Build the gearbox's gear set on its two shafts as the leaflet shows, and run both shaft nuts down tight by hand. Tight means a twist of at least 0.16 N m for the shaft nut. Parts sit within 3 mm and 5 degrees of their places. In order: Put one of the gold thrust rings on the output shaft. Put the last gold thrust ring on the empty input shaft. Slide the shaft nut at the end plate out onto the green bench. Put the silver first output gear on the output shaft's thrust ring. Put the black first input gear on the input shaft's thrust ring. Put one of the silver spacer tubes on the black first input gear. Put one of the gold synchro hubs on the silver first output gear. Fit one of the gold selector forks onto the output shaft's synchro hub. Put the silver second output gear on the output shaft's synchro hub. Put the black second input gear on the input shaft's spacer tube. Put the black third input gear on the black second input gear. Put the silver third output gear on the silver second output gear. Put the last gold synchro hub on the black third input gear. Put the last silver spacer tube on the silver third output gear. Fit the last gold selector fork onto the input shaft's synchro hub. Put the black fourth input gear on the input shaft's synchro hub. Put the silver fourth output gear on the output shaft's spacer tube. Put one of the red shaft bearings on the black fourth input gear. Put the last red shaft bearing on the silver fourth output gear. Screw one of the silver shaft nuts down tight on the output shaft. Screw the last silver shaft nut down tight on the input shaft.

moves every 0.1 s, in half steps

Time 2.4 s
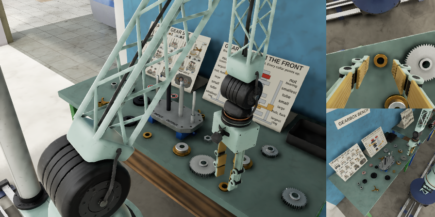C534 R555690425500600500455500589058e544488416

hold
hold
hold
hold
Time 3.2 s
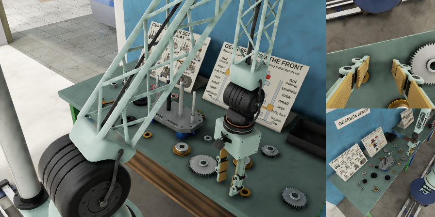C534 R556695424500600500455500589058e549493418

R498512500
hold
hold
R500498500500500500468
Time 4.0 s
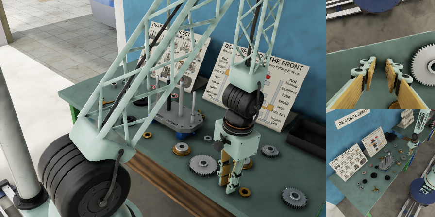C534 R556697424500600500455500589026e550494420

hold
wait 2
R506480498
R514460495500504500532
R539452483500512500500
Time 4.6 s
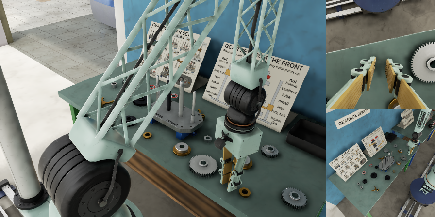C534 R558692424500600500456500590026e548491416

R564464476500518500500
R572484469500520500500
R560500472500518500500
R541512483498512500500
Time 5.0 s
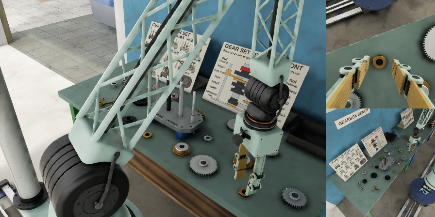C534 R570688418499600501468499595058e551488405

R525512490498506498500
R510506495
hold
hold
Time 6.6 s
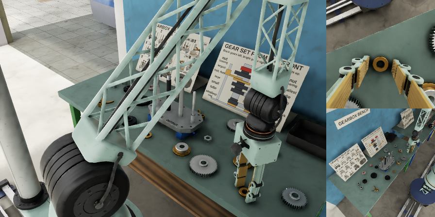C534 R570697419500600500471500596058e558495411

hold
hold
hold
hold
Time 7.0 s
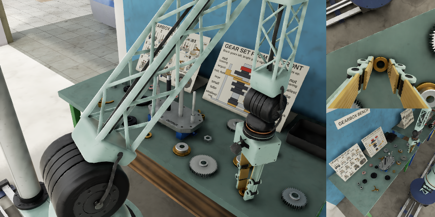C534 R570697419500600500471500596037e558495411

hold
hold
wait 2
R498480504500504500500
R495458510500510500500
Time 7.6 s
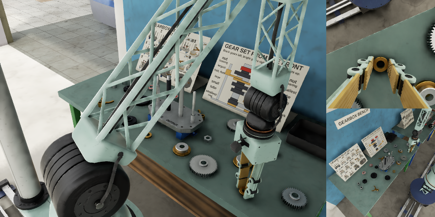C534 R570694419500600500473500596036e556494410

R486436525500516500500
R477430544500522500500
R466430562500526502500
R459434575500526502500
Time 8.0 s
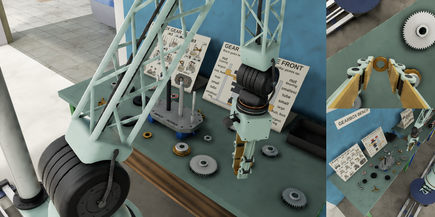C534 R565679429501600500490501599036e541483409

R456440583500524502500
R454442585502524502500
R454444585504524504500
R454446585504526504500
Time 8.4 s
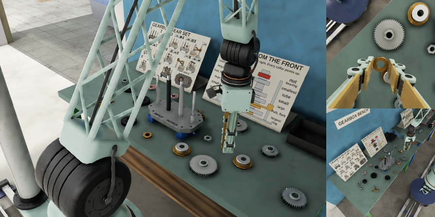C534 R555667447502600499508501600036e523475413

R454444587502526504500
R454444585502524504500
R454444585502524504500
R454444585504524504500
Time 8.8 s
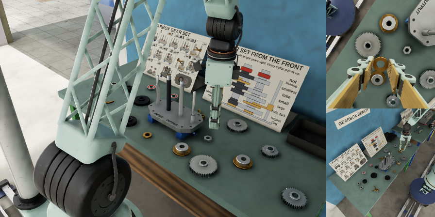C534 R546655465501600499527501596036e510471415

R454444585504526504500
R454444585502526504500
R454446587502524504500
R454448587502524502500
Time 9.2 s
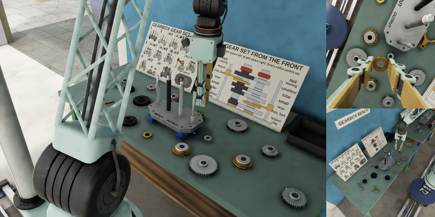C534 R536643483501600499544501590036e500468416

R454452587502526502500
R452458589502526502500
R452472591502524504500
R454486585504522504500
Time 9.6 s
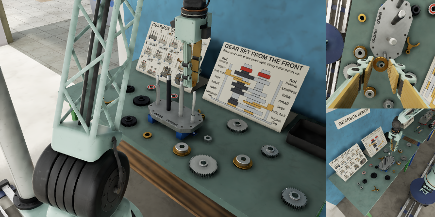C534 R526635501501600498560501580036e493469422

R461500573504518502500
R470506558504516502500
R481508537504512502500
R489512521
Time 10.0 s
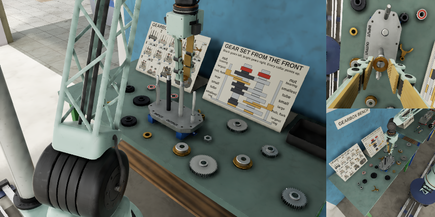C534 R520636512501600499568500574036e490473429

R495508508502502502500
hold
hold
hold
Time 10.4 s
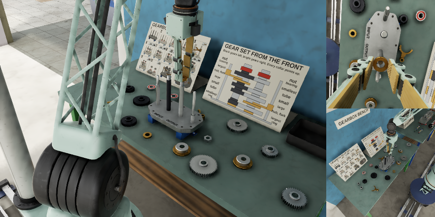C534 R520636512500600500568500573036e491473430

R500504500
R500510502
R500520502
R498528500
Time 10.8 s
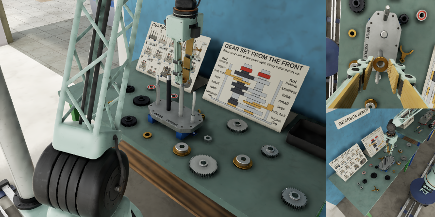C534 R520639513500600500568500573036e491474431

R498534500
R500538500
R502548500
R500564500
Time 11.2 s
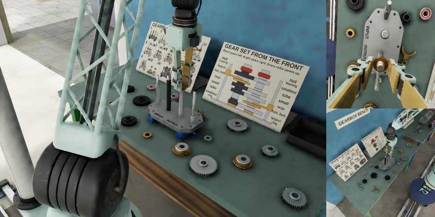C534 R520649512500600499568500573036e493477436

R500584502
R500596500
R500596500
R502594500
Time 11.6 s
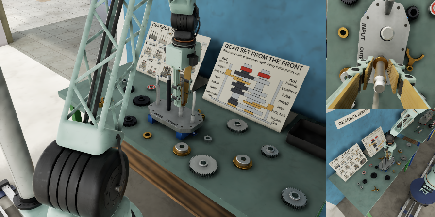C534 R520669512500600499568501573036e497486447

R500580500
R500564500
R500540500
R502526500
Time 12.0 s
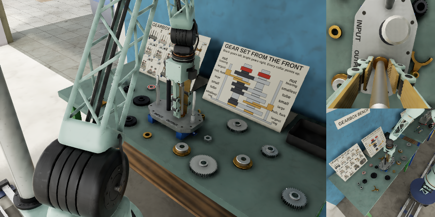C534 R520681512500600500568500573036e500494456

R500510500
hold
hold
R500500500500500500515
R500502500500500500513
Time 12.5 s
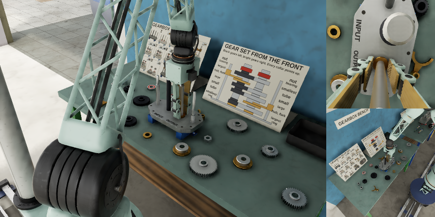C534 R520682512500600500568500573037e500495457

hold
R500500500
hold
hold
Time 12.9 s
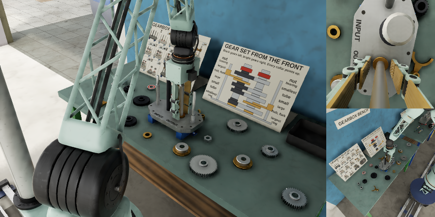C534 R520682513500600500568500573050e500495457

hold
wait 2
R500480500
R500456500
R500428500
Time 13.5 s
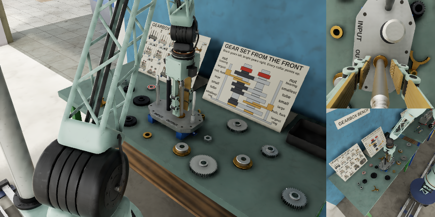C534 R520675512500600500568500573050e499492454

R500412500
R502398500
R500392500
R496392500
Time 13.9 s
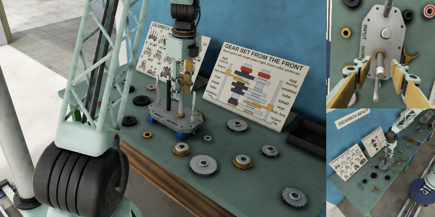C534 R520654512500600501568499573050e494481441

R488394495
R467406484
R442430474498500500508
R421476465
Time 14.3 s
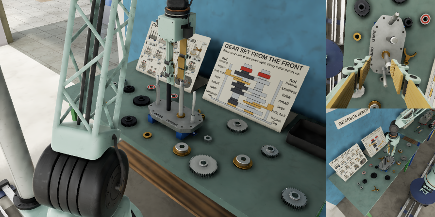C534 R511636508501600501568498573055e487471427

R415524462
R426566467
R440586472
R452598479
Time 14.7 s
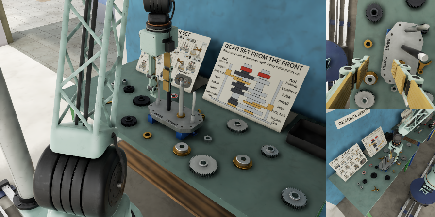C534 R497650502502600500568499573058e480471430

R459602483
R463604483
R465602482
R465598482
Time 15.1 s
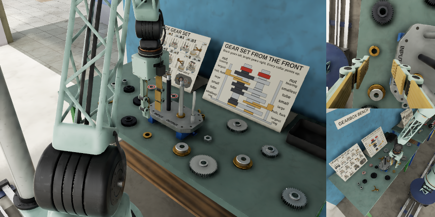C534 R489672498501600499568500573058e479481445

R469592486
R477576488
R485560493
R492540497
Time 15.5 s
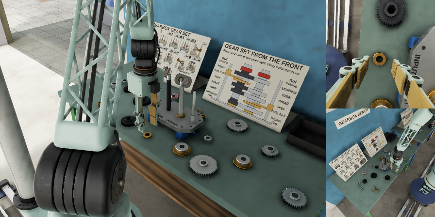C534 R485687496501600500568500573058e478491457

R496524498
R498510498
hold
hold
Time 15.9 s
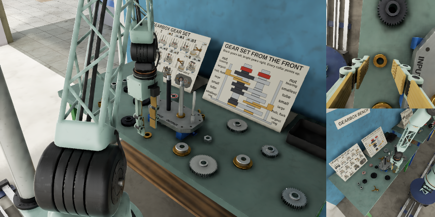C534 R484690496501600500568500573058e478493460

hold
R500518500
R500536500
R500538500
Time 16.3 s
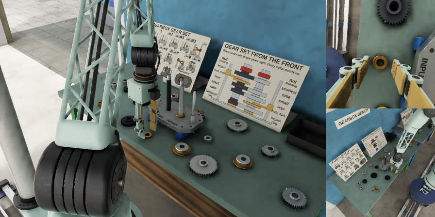C534 R484694496500600500568500573058e479496463

R500524500
R500510500
R500504500
hold
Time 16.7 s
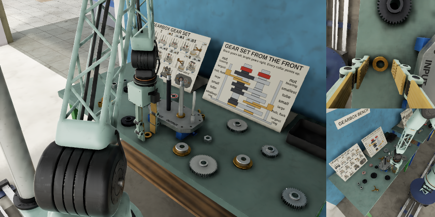C534 R484697496500600500568500573058e479498465

R500500500500500502469
hold
hold
hold
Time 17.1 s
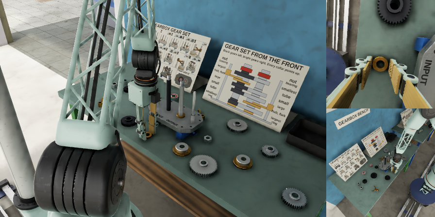C534 R484697496500600500568500573037e480498465

hold
hold
hold
hold
R500480500
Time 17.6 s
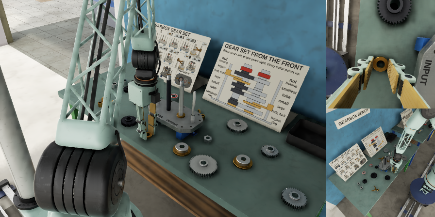C534 R484696496500600500568500573036e480498465

R502456502
R506428506
R511412513
R513400517
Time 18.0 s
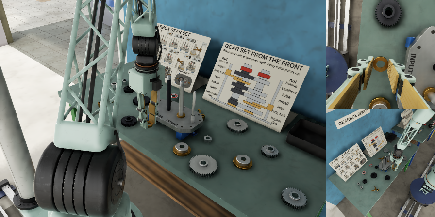C534 R486680498500600501568500573036e479489455

R518394523
R520394527
R522394527
R522396529
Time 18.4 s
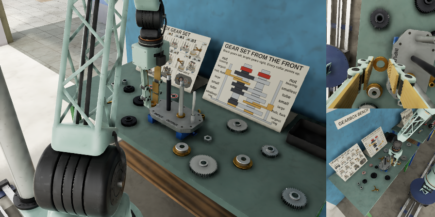C534 R490658503499600501568500573036e478477439

R524396530
R529400538
R537410546
R546436559
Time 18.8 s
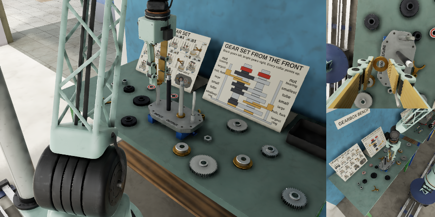C534 R496638511499600500568500573036e479471429

R553466567
R550490563
R542504551
R526510534
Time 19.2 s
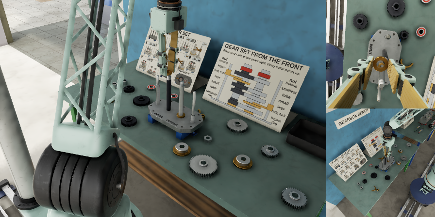C534 R506635523498600499568502573036e484475435

R515512519
R507506508
hold
hold
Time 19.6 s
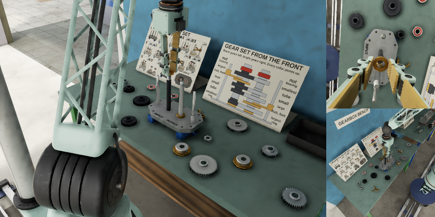C534 R507636525499600500568500573036e485476437

hold
R498504500500500498500
R496510500
R498520500
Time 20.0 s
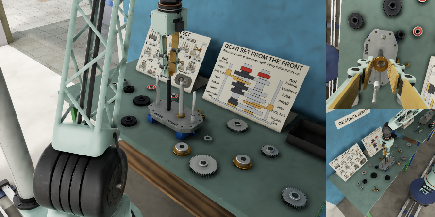C534 R507638525500600500568500573036e484477437

R500530500
R500534502
R500538500
R500548500
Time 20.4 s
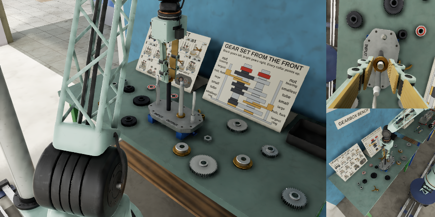C534 R507645525500600499568500573036e485479441

R502566502
R500584500
R500594500
R500596500
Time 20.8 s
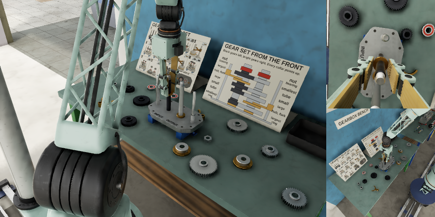C534 R507664525500600499568500573036e488487451

R502592500
R502580500
R502564500
R502542500
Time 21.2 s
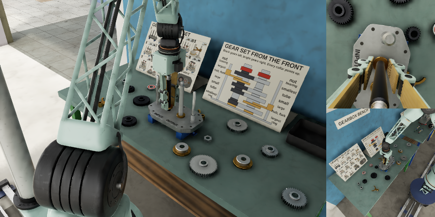C534 R507679525500600499568501573036e490496461

R500526500
hold
R500502500
hold
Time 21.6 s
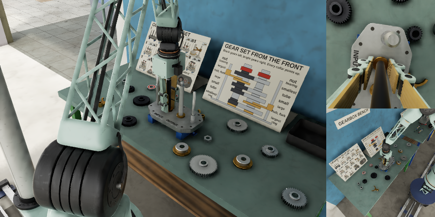C534 R507682525500600500568500573036e491498463

hold
R502500500500500500515
R502500500500502500514
hold
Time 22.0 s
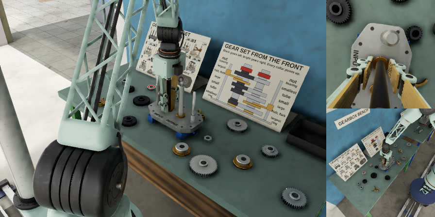C534 R507682525500600500569500573045e491498463

hold
hold
hold
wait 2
R500482502
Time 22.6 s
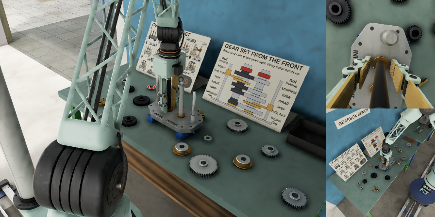C534 R507682525500600500569500573050e491498463

R500460506
R501430508
R500414506
R500402504
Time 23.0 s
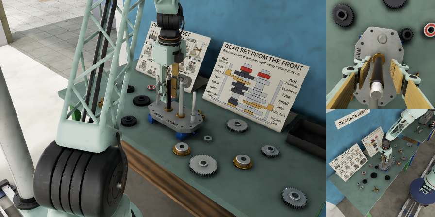C534 R507666526500600501569499573050e489491455

R500396502
R500394500
R494394500
R476410508504500502500
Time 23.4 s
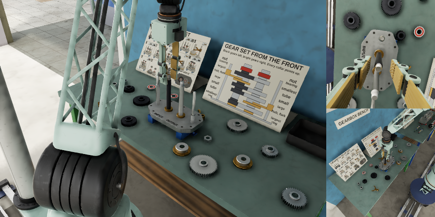C534 R506644526500600502569499573050e485480443

R455432523510502503500
R432472539517504507500
R420510556521504509500
R414530560525506508500
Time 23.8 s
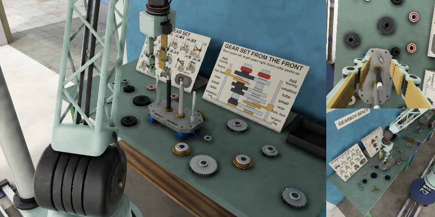C534 R492640536497599514571492570050e479476438

R412528558527508508500
R412524558530512506500
R410526560534514506500
R410522556538518505500
